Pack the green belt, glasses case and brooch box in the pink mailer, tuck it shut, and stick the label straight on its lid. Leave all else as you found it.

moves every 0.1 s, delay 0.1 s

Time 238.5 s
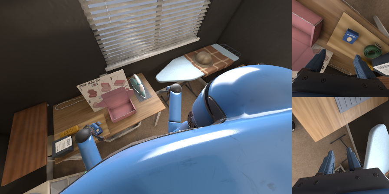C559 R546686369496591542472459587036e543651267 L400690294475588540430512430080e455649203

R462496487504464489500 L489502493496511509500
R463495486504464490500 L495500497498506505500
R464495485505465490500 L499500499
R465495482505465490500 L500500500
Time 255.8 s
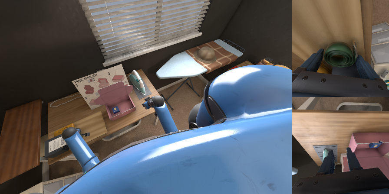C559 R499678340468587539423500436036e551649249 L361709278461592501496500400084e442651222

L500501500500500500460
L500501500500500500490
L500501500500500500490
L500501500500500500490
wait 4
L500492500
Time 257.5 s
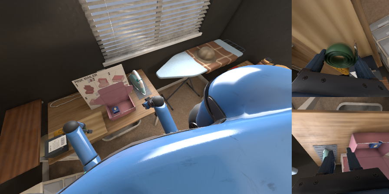C559 R499678340468587539423500436036e551649249 L375693290465593511467499406078e444651221

L532493527499519497500
L532492527499519498500
L532493526499518498500
L532494526499518498500
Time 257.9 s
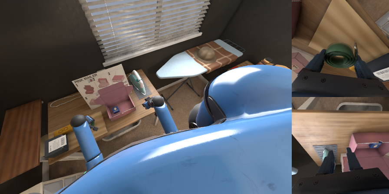C559 R499678340468587539423500436036e552649249 L389690302472594518442498419078e444651223

L532495527500519498500
L532495527500519498500
L532496526500519499500
L532496526501519499500
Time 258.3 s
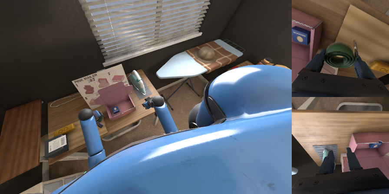C559 R499678340468587539423500436036e552649249 L403688314481595524421499439078e443651226

L532497526501519499500
L532498526501518499500
L532498526502518500500
L532499526502519500500
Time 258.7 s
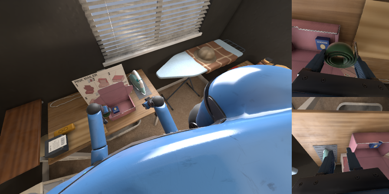C559 R499678340468587539423500436036e552649249 L418688325489595529407501464078e443650232

L532499526502519500500
L532500526503519500500
L532500526503519500500
L532500526503518500500
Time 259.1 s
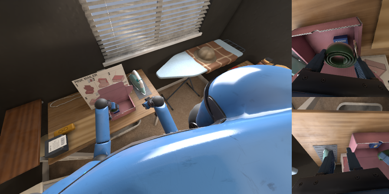C559 R499678340468587539423500436036e552649249 L432688337498594535400501492078e443649238

L532500525503518500500
L531500524502518500500
L528500522502516500500
L521499516502512500500
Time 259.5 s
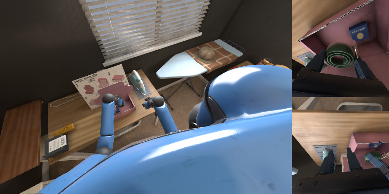C559 R499678340468587539423500436036e552649249 L446688348508593537402500520078e444647247

L514499510501508500500
L506499505501504500500
hold
hold
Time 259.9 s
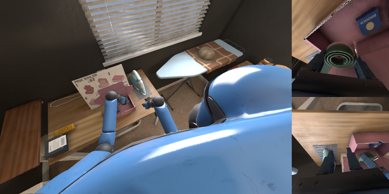C559 R499678340468587538423500436036e551649248 L451688352511592537405500530078e445645251

hold
L500507500
L500516500
L500525500
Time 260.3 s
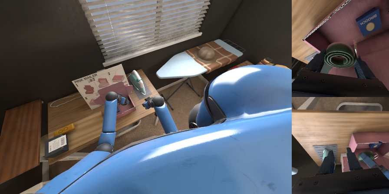C559 R499678340468587539423500436036e552649249 L451690352511592538405500530078e445645251

L500530500
L500530500
L500527500
L500521500
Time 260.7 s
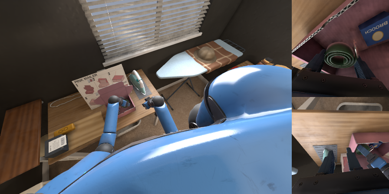C559 R499678340468587539423500436036e552649249 L451703353511592537405500530078e445646251

L500514499
L500509499
L500507500500500500516
L500505500
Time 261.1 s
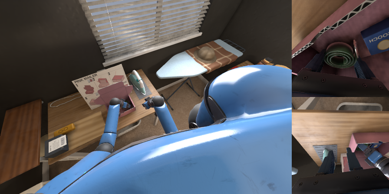C559 R499678340468587539423500436036e552649249 L451710353511592538405500530078e445645251

L500502500
hold
hold
hold
hold
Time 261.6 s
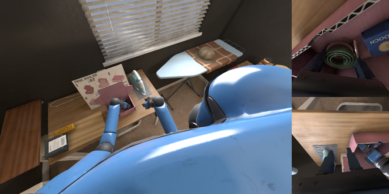C559 R499678340468587539423500436036e551649249 L451710353512592538405500530078e445645251

hold
hold
hold
L500491498
L499481495
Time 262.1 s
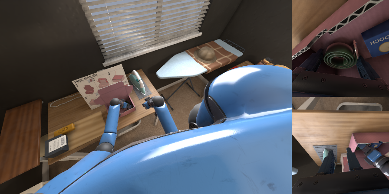C559 R499678340468587538423500436036e552649249 L451711353511592537405500530094e445645251

L498470492
L496462490
L490460487498501501500
L482465482496503502500
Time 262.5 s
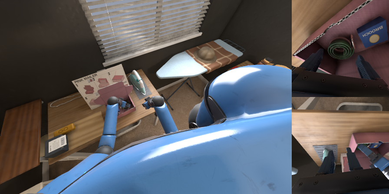C559 R499678340468587538423500436036e551649249 L450698349511592538404500530094e445647247

L470477477493506504500
L459490473491508505488
L454497471490508506500
L454498470489509506500
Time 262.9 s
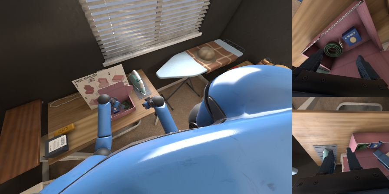C559 R499678340468587538423500436036e551649249 L437688340509595529407498537094e442647245

L454497470489509506500
L453497471489509507500
L452498471489509507500
L451499473489508506500
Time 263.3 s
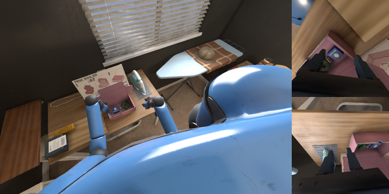C559 R499678340468587539423500436036e552649249 L417687327503599513413496550082e438647245

L449500475488508506500
L449501476488509507500
L449502478489509507500
L448502480490509507500
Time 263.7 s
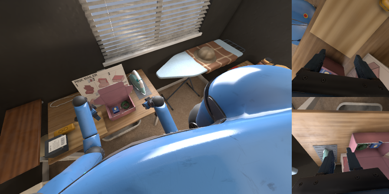C559 R499678340468587538423500436036e552649249 L393687314493600495422498563082e431645248

L447503482489509507500
L447504483489509507500
L446505485490508506500
L446505486490508506500
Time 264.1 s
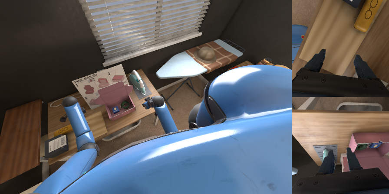C559 R499678340468587539423500436036e551649249 L373688307484597482430501571082e425643251

L446505486490509507500
L447505487490509507500
L449505488490508506500
L454504489491508506500
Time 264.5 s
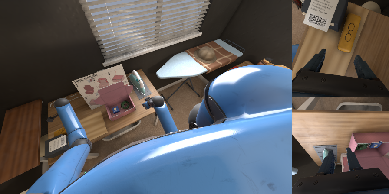C559 R499678340468587539423500436036e552649249 L349691301473592471439507579082e416637256

L465503492494506505500
L477502495496504503500
L488500497
hold
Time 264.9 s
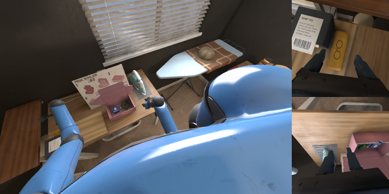C559 R499678340468587539423500436036e552649249 L334692298465587464445512583082e408632260

hold
hold
hold
L499508497500501500500
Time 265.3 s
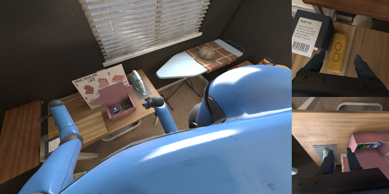C559 R499678340468587539423500436036e551649249 L333692297464586464446512583082e408632260

L498516495500502500500
L498517495
L497514496500501501500
L497513497
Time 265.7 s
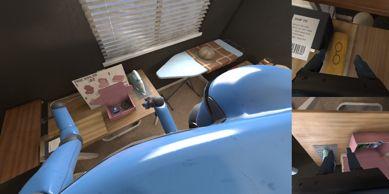C559 R499678340468587539423500436036e552649249 L332699295463586465447512584082e408632259

L497512497
L497511498
L497512498501500500500
L496512498504500502500
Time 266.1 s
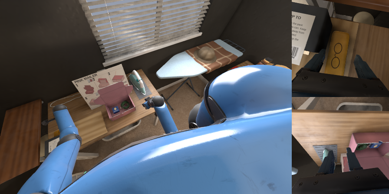C559 R499678340468587539423500436036e552649249 L331704295463586465447512584082e406631260

L495510499506501504500
L496508500506501504500
L497506500506500503500
L498506499504500502500
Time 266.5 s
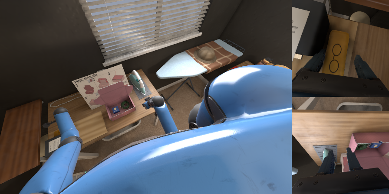C559 R498678340468586539423500436036e551649249 L328707295458586472448503585082e407633258

L499507499502500501460
L499507499501500500460
L499507499501500500460
L499507499
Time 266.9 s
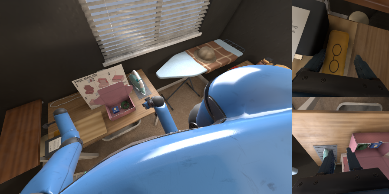C559 R498678340468586539423500436036e551649249 L328707295458587473448501585082e407634256

hold
L499507500501500501460
L499507500501500501460
L499508500501500500460
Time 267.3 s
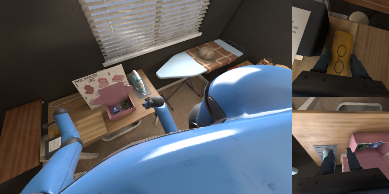C559 R498678340468586539423500436036e551649249 L328707295457587474448500585056e407634257

L499508500500500500490
L499508500500500500490
L499508500500500500490
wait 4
L499499500
L499488500
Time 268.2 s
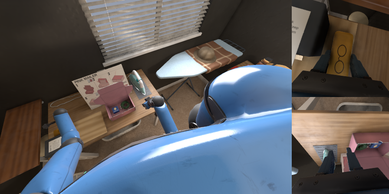C559 R498678340468586539423500436036e551649249 L328707295457587474448500585056e407634256

L499471501
L501459500500499500500
L504455499501498500500
L509458499502495500500
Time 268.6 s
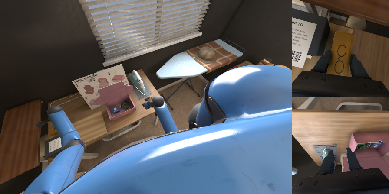C559 R499678340468587538423500436036e552649248 L329694294457587474447499585056e411637254

L524468501506486499500
L538478502510476497500
L547485503513471497500
L549490504514469497500
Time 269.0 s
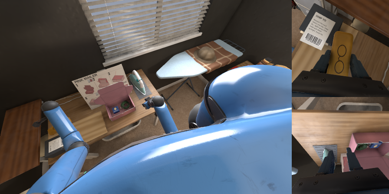C559 R499678340468587538423500436036e552649248 L341681295466591475427491568056e415639252

L549495508514469496500
L545498514514469496500
L541501522514468496500
L539505527514468496500
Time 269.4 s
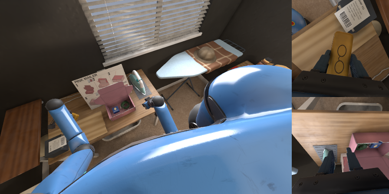C559 R499678340468587539423500436036e551649249 L361679300480596483404484525056e421642250

L539506528513468495500
L540504526512468494500
L541503524510468493500
L542502523508467492500
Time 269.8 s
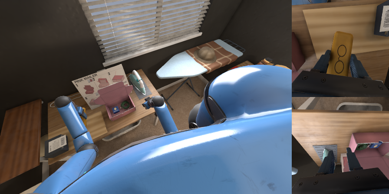C559 R499678340468587538423500436036e552649248 L378681311492600495404491475056e425643250

L544501521506467490500
L545501519505467489500
L545500518503467488500
L545498516501467487500
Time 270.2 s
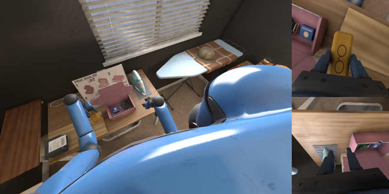C559 R499678340468587538423500436036e552649248 L397681320507600503428507431056e429644250

L546497513499468487500
L547496511497468486500
L545498513496468485500
L542500517495469485500
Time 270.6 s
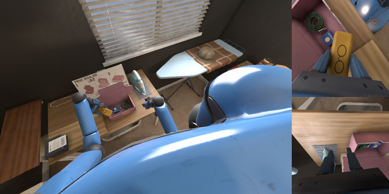C559 R499678340468587539423500436036e551649249 L417680326524597508471515406056e432645250

L539504525495469485500
L536508532495469486500
L533510533495470486500
L529509532496472488500
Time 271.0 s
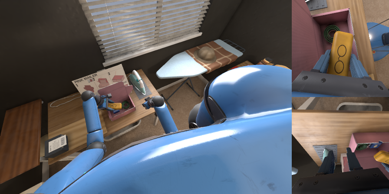C559 R499678340468587539423500436036e552649249 L433682337538591515519508402056e435644253

L523506525497479491500
L515504516498486493500
L507502508500492496500
hold
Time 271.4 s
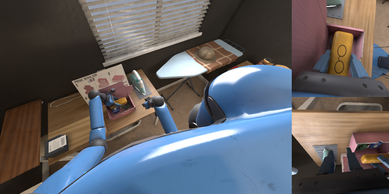C559 R499678340468587538423500436036e551649248 L442685346544587523546500411056e436643256

hold
hold
L501508500
L501516500
